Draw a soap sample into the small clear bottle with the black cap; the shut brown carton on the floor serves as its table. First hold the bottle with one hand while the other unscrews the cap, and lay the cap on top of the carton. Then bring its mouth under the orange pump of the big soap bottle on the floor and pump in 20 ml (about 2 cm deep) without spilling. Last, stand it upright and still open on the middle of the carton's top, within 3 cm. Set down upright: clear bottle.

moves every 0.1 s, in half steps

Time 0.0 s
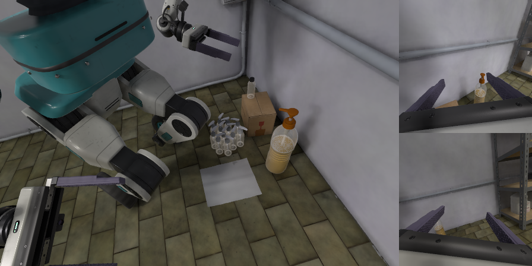C549 R453582274600507502499533406128e362547337 L519584413589529464467486407128e491511479

hold
R500506500 L500506500
R500520500e500518500 L500520500e500520500
R500536500e500536500 L500536500e500536500
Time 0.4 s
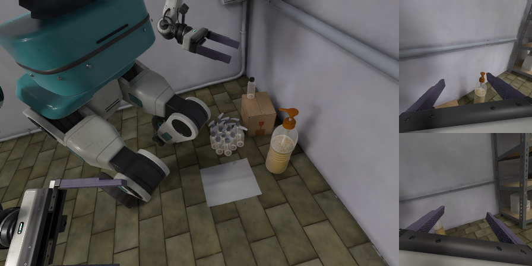C549 R453586273600507502499533406128e362548336 L519588413589529464467486407128e490513479

R500546500e500544500 L500544500e498544500
R500546500e502542500 L500544500e498544500
R500538500e500540500 L500540500e500540500
R500524500e496532504 L500524500e506528501
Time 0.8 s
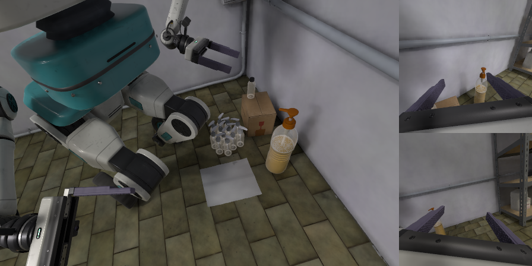C549 R453594273600507502500533406128e362558336 L519596413589529464467486407128e490522479

L500508500
hold
hold
hold
hold
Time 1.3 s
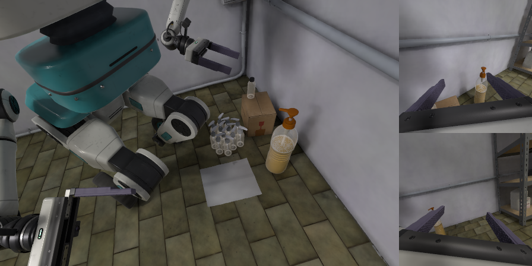C549 R453595273600507502499533406128e362560337 L519597413589529464467486407128e491524479

Re491496495
Re472486483
Re459480471
Re456478467
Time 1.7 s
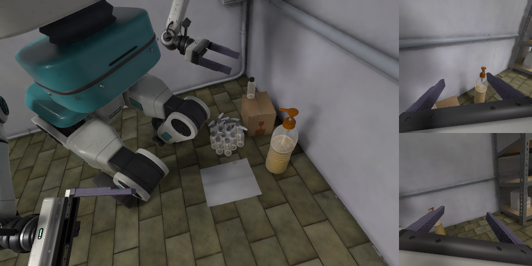C549 R453595274600507502500533406128e357557333 L519597413589529464467486407128e490524479

R500500500500500500460e461482469 L500500500500500500460
R504500498498500500460e480492480 L502502504498496502460
R510500497498498500460 L505504507495492505460
R521500496496496500460 L509506511491486509460
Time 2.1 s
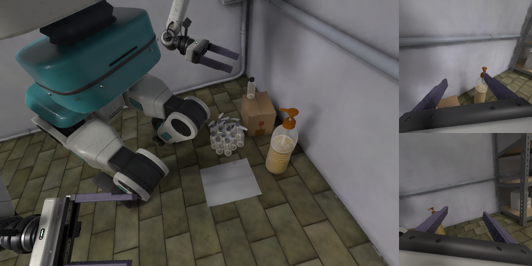C549 R454595273600507503500532405096e352555328 L520597414589530466470484406100e490524479

R527500495496494500468 L512510516489480511460
R533500496494494499500 L516512520486474514462
R537502496492494501500 L518514522486472516500
R537502494492492501500 L518514522484472516500
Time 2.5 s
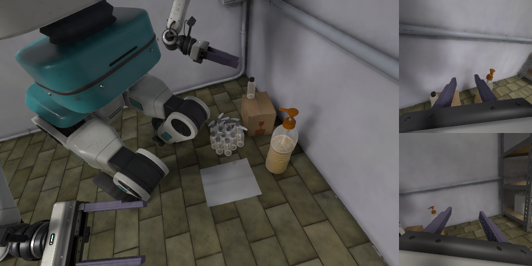C549 R461595272600507507505528404073e354559323 L523600418591537479489473404050e490524479

R537502492494492499500 L516514522484472516500
R537500492494492499500 L516514522484472516500
R537500494492494499500 L516514522484472516500
R537502494492494499500 L516514522484472516500
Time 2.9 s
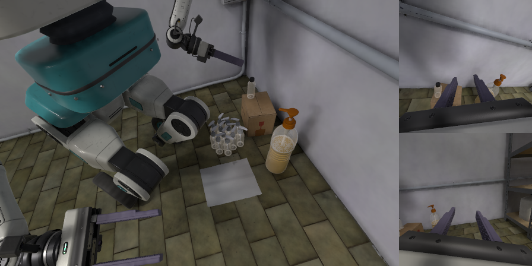C549 R469595271599507512511523403064e358563317 L527603423588546493514461409050e492523479

R537500492494492501500 L516516522484472516500
R537500494494492501500 L516516522486472516500
R537502494492494499500 L514514520484472518500
R537502494492494499500 L514514520484472518500
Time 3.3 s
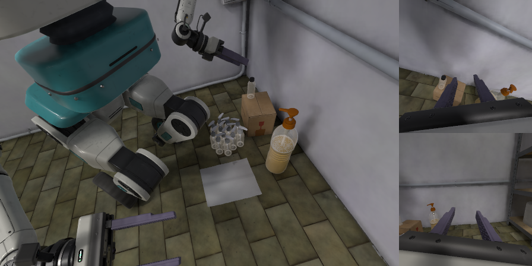C549 R477596269598507517516517403064e362567310 L530607427582557506538454420050e496521478

R539502495492492501500 L514514520484472516500
R537502494492492501500 L512516520484472516500
R536502500492492499500 L512514522486472516500
R535504512492492499500 L512514520486472516500
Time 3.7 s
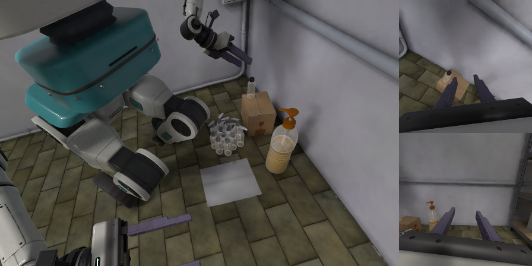C549 R486596269597508523522512403064e368570303 L533610432572568515560451436050e501515477

R531506524490490501500 L512514518484472516500
R530508536488488501500 L512514520484472516500
R529510546488486499500 L512514520484472516500
R528510552488486499500 L512514518484472516500
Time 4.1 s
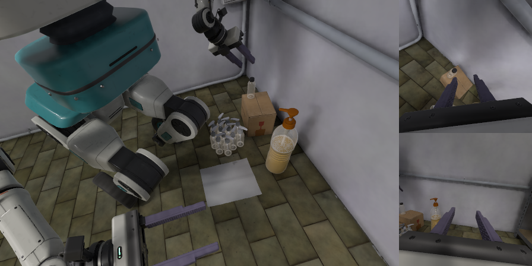C549 R493598276595510531531503405064e372572301 L536613436559578520577453457050e507507475

R526510553486486500500 L510514517484472518500
R526510553486486500500 L510514517484472518500
R528512554488488499500 L512514516484472516500
R528512554488488499500 L512514516484472516500
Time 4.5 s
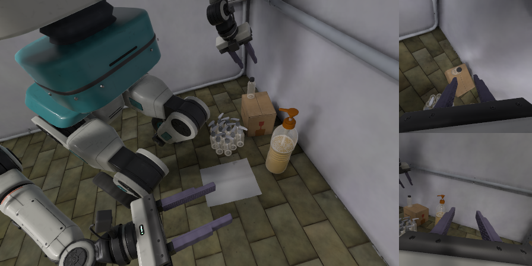C549 R499600288591513539540494409064e376573301 L538616440544588521590460481050e511498472

R528510552486486498500 L510514515484472516500
R526512551486486500500 L510512515484472516500
R526512553486486500500 L510512515484472518500
R526510553486486500500 L510512515484474518500
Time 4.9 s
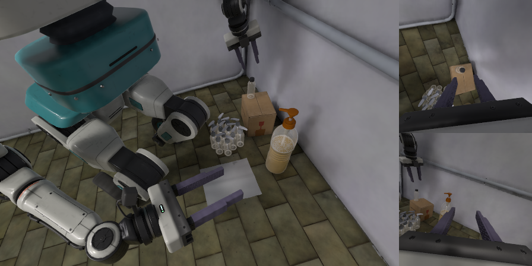C549 R505603300587517547549484415064e381575300 L541619443528595517596471505050e514491470

R526512553488486501500 L511512513484474516500
R526512551488486499500 L511512513484472516500
R526512549488486499500 L511512513484472516500
R523510545488488501500 L511512513486472516500
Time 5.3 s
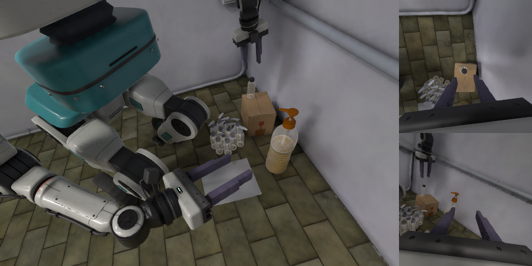C549 R511605311581521554558476422064e387576300 L543622446513599510595485528050e516488467

R520508539490490501500 L511516511486474516500
R513506526494494499500 L511524507486476512500
R506504515496496500500e507500491 L507532505489482509500
R501502506e501498488 L504538504493490507500
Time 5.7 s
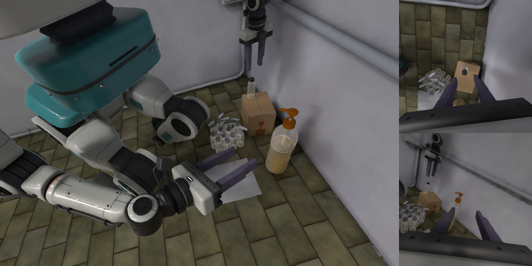C549 R514607317578524557562471427064e390577299 L545627448502600501589498545050e515494469

L500540504498494504500
R500500500 L500532502
L502520500
hold
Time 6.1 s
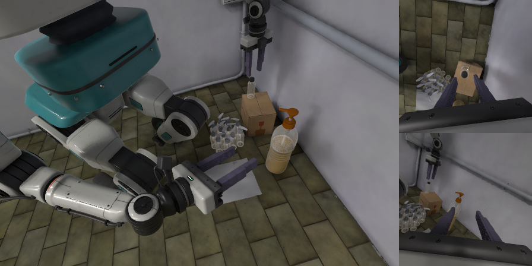C549 R514607317578524557562471427064e390577298 L546634449500600500588500547050e508507475

L500502500
L500500500500500500500
hold
hold
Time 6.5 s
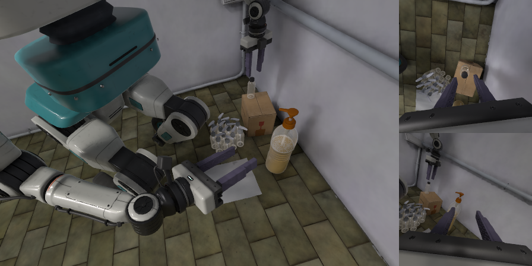C549 R514607317578524557562471427064e390577298 L545634449500600500588500548050e507508475

L500510502500500500490
L498522502
L496534502
L496540504
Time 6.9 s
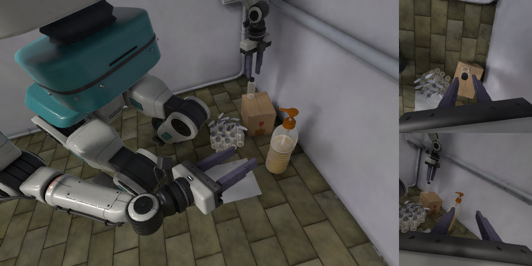C549 R514607317578524557562471427064e390577298 L545638449500600500588500548040e503515476

L496538502
L498528500
L498514502
hold
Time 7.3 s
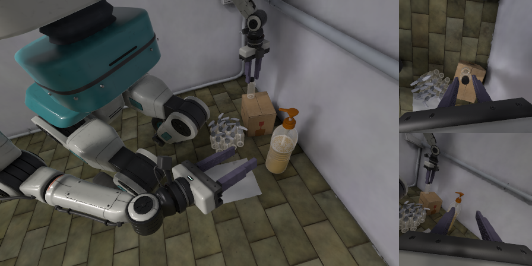C549 R514607317578524557562471427064e390577298 L544645449500600500588500547040e500523476

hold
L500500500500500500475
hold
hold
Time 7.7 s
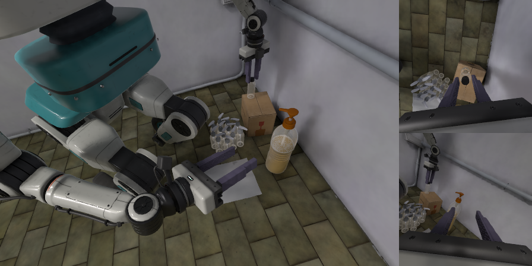C549 R514607317578524557562471427064e390577298 L544645449500600500588500547027e500523476

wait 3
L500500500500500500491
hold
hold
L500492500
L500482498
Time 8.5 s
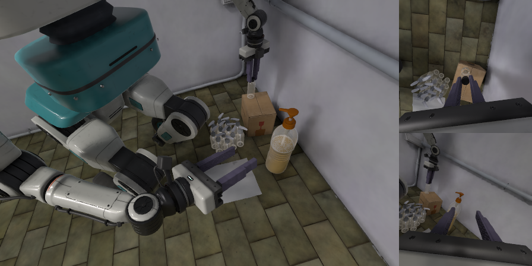C549 R514607317578524557562471427064e390577298 L544644449500600500588500548022e500522476

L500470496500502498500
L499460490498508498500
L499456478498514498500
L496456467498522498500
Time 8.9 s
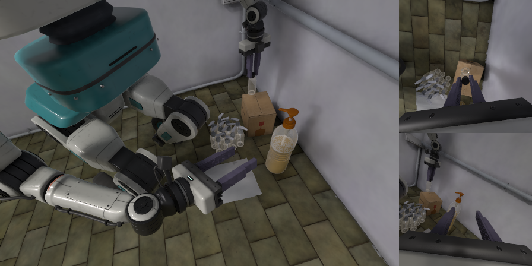C549 R514607317578524557562471427064e390577298 L544636447502600500591499542023e506510475

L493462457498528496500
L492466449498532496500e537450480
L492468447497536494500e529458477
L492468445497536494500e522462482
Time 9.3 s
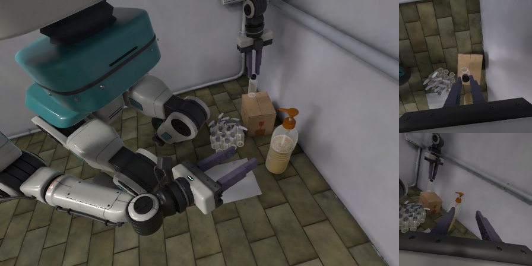C549 R514607317578524557562471427064e390577298 L543628436505600498598495519023e513498471

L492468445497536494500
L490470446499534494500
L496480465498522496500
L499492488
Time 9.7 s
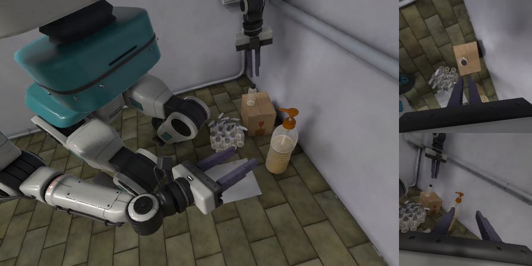C549 R514607317578524557562471427064e390576298 L541622426509599495599491496013e516493468

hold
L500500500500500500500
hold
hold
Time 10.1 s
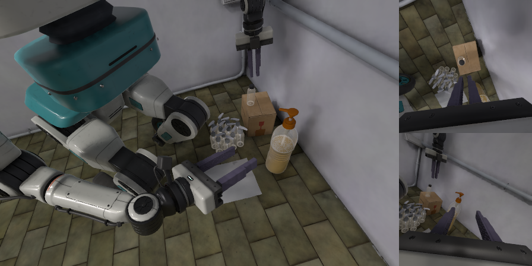C549 R514607317578524557562471427064e390576298 L542622426509599494599491496013e516493468

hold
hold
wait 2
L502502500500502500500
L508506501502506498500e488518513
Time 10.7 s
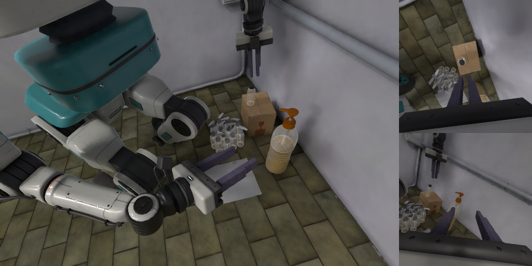C549 R514607317578524557562471427064e390576298 L542622426509599494599491495013e516493468

L514510504504512498500e479536522
L517512506504518498500e469548525
L515516512506522499500e459560527
L512518518506522501500e453572527
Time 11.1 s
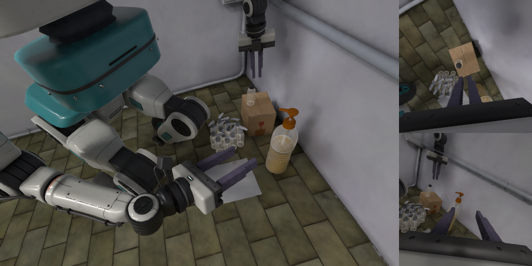C549 R514607317578524557562471427064e390577298 L545625427509600497598490483013e510504474

L507518523506522503500e447572524
L497518528505522507500e446570518
L489518529505520509500e448564512
L485516524503516508500e453556507
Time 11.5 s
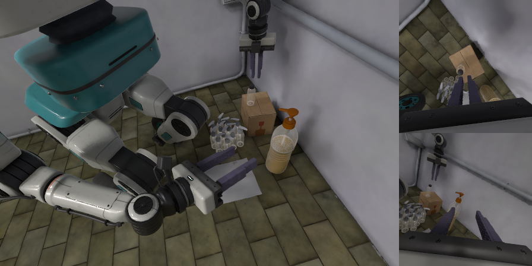C549 R514607317578524557562471427064e390576298 L544628433504600499594496467013e498519478

L484512518503510508500e464546502
L489508511502506504500e480526500
Le490510501
hold
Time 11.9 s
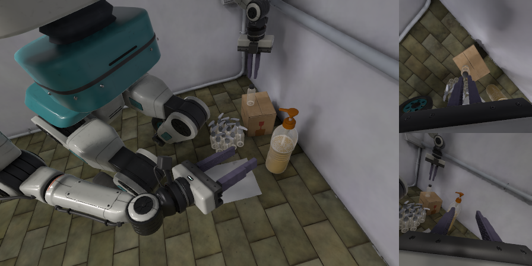C549 R514607317578524557562471427064e390576298 L542630435500600500592500462013e493525478

L500500500500500500500
hold
L500500500500500500527
hold
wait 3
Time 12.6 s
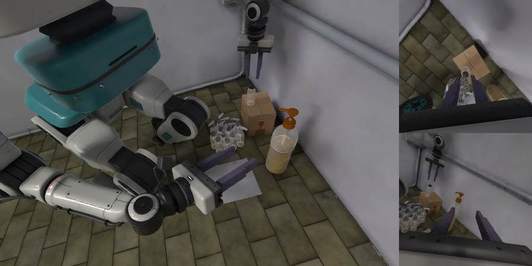C549 R514607317578524557562471427064e390576298 L542630435500600500592500462040e492525478

hold
hold
L500506500
L500516500
L500530500
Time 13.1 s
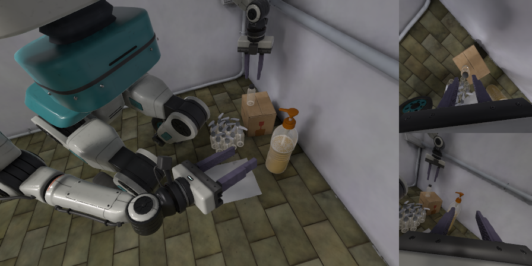C549 R514607317578524557562471427064e390576298 L542632436500600500592500462040e493526478

L500538500
L500542500
L500542500
L500536500
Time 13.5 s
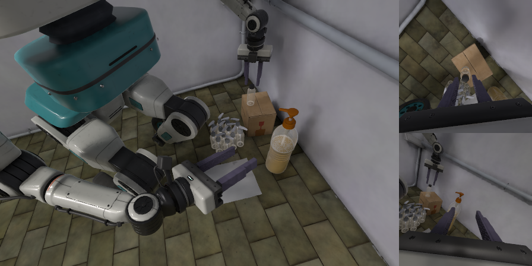C549 R514607317578524557562471427064e390576298 L542641435500600500592500462040e492534475

L500526500
L500514498
hold
hold
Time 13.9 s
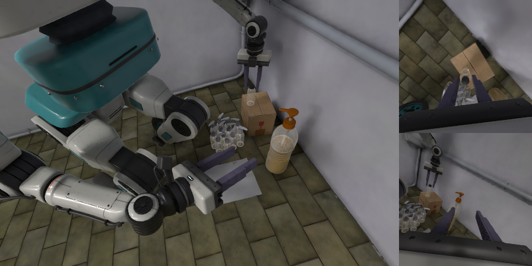C549 R514607317578524557562471427064e390576298 L542645435500600500592500462040e491537473

L500500500500500500475
hold
hold
hold
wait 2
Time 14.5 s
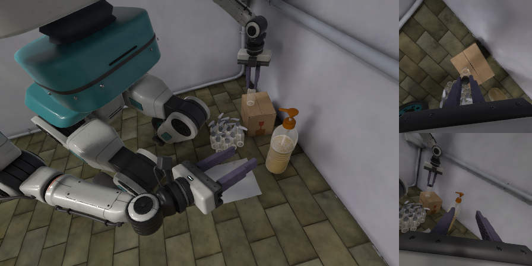C549 R514607317578524557562471427064e390576298 L542645435500600500592500462022e491537473

hold
L500500500500500500491
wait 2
L500492500
L500482500
L499468494500502500500
L496456485498506500500
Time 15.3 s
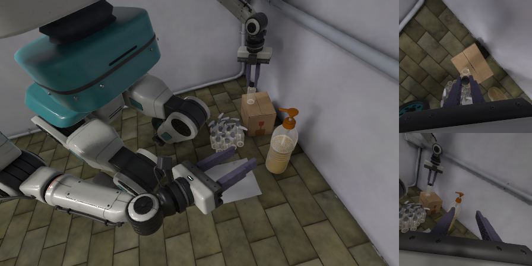C549 R514607317578524557562471427064e390576298 L542641435500600500592500461022e492533475

L494446467496510500500
L490442448494516497500
L486440432492520497500
L485440420492524497500e514486500
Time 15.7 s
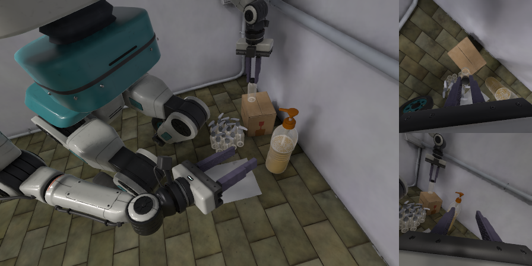C549 R514607317578524557562471427064e390576298 L540628424502600496587496451022e494525477

L484442416490526497500e515494496
L482442413490526497500e517498494
L484442414490526497500e520506488
L484442414491526495500e520514484
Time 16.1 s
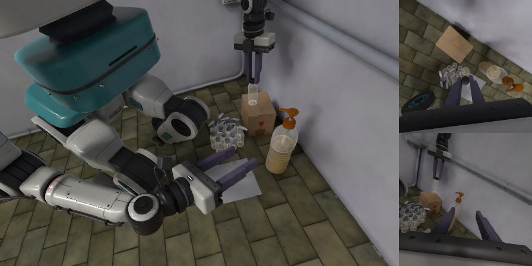C549 R514607317578524557562471427064e390576298 L536615405504599489575490435022e498525475

L482444413489526495500e518524480
L484446412490526497500e521538472
L485450408490528497500e523552460
L485458406489528495500e522560450
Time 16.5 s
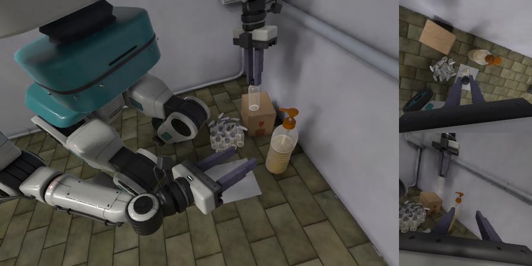C549 R514607317578524557562471427064e390576298 L532603386504598481560482422022e503534469

L485468402489528495500
L486474398489528495500
L488476396489528495500
L486478396488528497500
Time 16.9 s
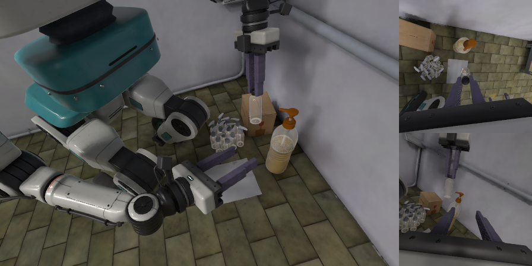C549 R514607317578524557562471427064e390577298 L529597364503596473541474413022e509547454

L486478396489528495500
L488480400489528495500
L489482408491526495500e519526422
L489484422492522497500e514520431
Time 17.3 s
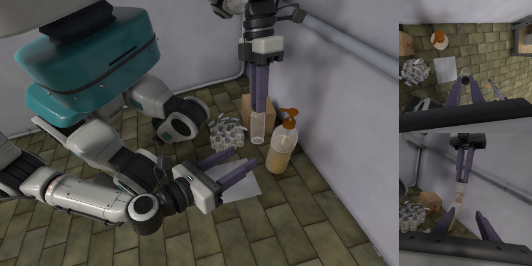C549 R514607317578524557562471427064e390576298 L526593342500594466521466408022e515554435

L492488445494514497500
L496492465494508497500
L498496484
L498498496498502500500
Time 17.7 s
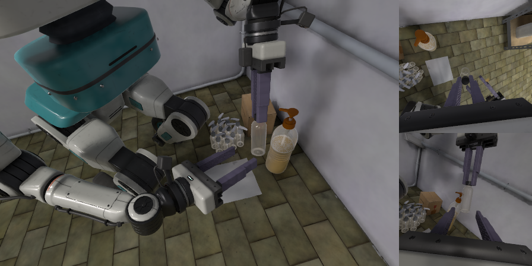C549 R514607317578524557562471427064e390576298 L525591333499593462513463408022e517556428

hold
hold
hold
Re495496473
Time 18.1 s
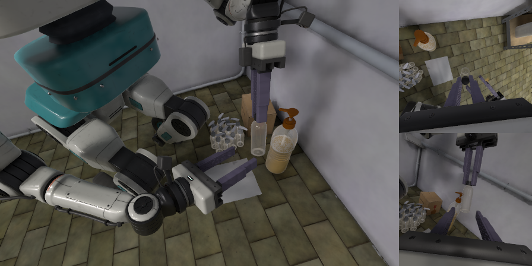C549 R514607317578524557562471427064e390576298 L525591333499592462513462408022e517556428

Re490490446
Re491486437
Re495484437
R500500500500500500490e499482439
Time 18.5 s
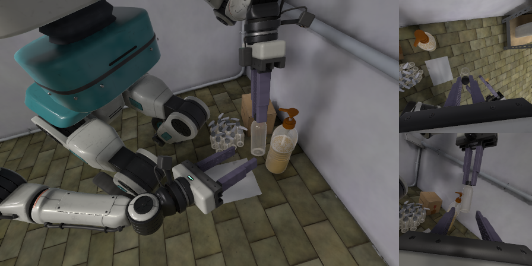C549 R514607317578524557562471427064e388574286 L525591333499592462513463408022e517556428

R505502505e507488461
R515504510e516498488
R526508519
R535510528
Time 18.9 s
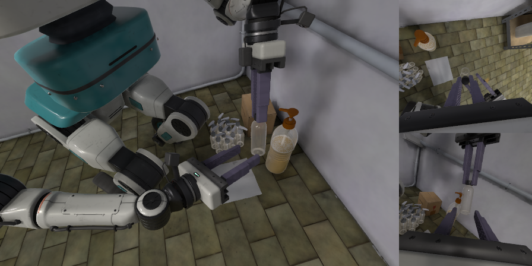C549 R518608321578524557562471427054e391573282 L525591333499593462513463408022e517556428

R543512531
R542512533500500502500e545508511
R537510529e540502501
R528508521e531500496
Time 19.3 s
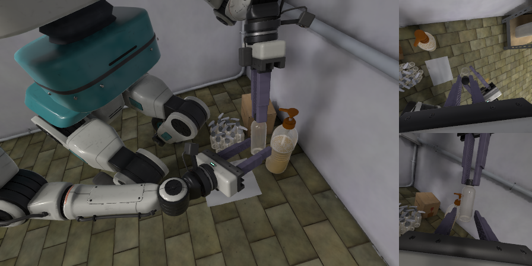C549 R527610327578524558563472427054e401575284 L525591333499593462513463408022e517556428

R517506512e519500496
Re508500499
R502500500
R500500500500500500476
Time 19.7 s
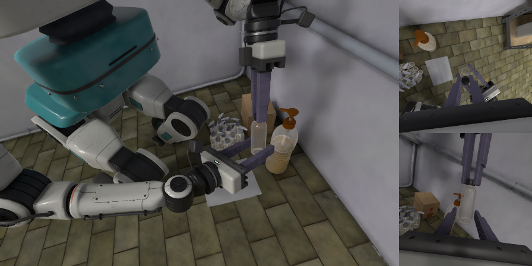C549 R528611328578525557562472427054e403575284 L525590333499592462513462408022e517556428

hold
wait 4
R500500500500500500492
hold
hold
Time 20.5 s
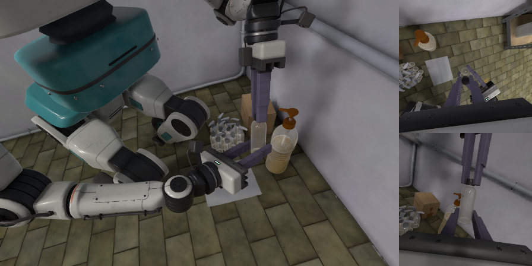C549 R528611328578525557562472427037e403575284 L525591333498593462513463408022e517556428

L500500500502458516500
L502500500502416534500
L502500498501400540500e464536478
R500500500 L502500500501398540500
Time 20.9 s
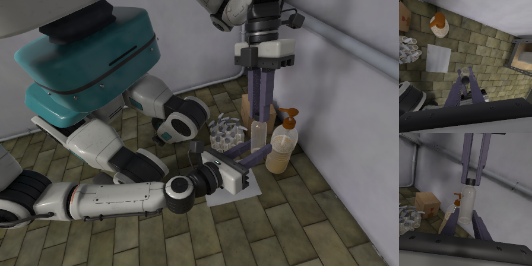C549 R528611328578525558563472428037e404574283 L525590333498593462561471426022e512560425

L500500500501400540500
L500500500501400540500e471524476
L500500500501400540500e489510489
L500500500501402540500e496502496
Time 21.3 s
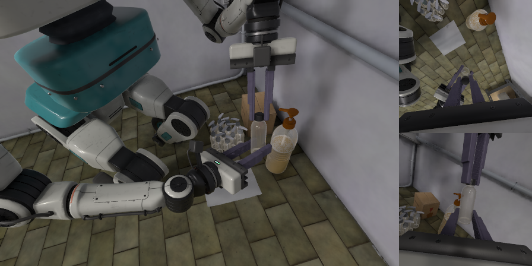C549 R528611328578525557562472427037e403575284 L525590333499593462600498491022e507566421

R500500500500500500500 L502500500501402540500e496502496
L500500500501402540500e498500498
L500500500501402538500e504498502
L500500500501402538500e502498502
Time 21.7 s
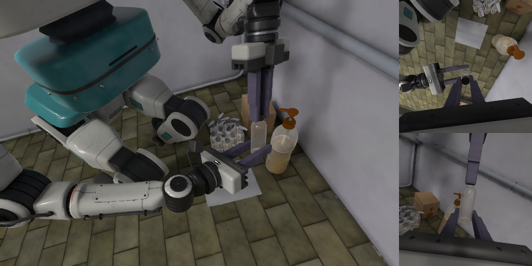C549 R528611328578525557562472427037e403575284 L525590333499593463576525560022e506566420

L500500500501400540500e496502498
L500500500501400540500e498500500
L500500500501402540500e500500502
L502500500499402540500e500500502
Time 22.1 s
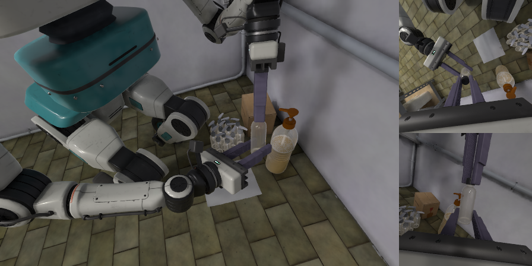C549 R528611328578525557562472427037e403574284 L525590333498593463504537593022e506566420

L502500500501400538500e498502500
L500498500501400538500e502498502
L500498500501402538500e498500500
L502500500499402540500e494504497
